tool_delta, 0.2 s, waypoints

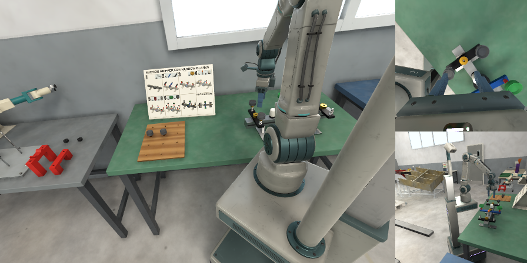R 249 446 739, 1 100 0, 41 -1 91, 63. Base. Camera 1451, -6 63 77, 100 9 0

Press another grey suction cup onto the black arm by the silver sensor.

R561488508500501500500 B500500500
